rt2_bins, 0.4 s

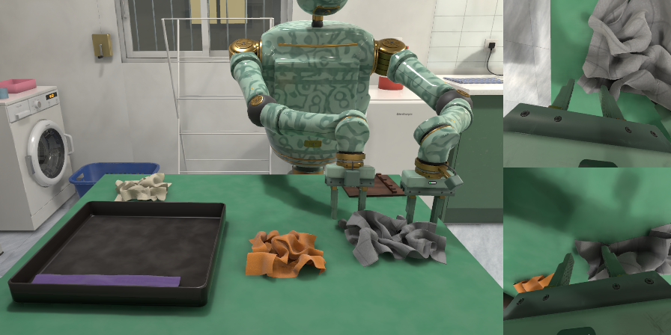R 596 53 33, 23 -1 -97, -1 100 -1, 52. L 599 230 27, 0 0 -100, 1 -100 0, 46. Base. Camera 1457 -118 479, -93 -7 -36, -7 100 -1

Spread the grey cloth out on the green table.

0 129 127 114 128 128 128 134 129 128 117 128 128 128 147 128 128 128
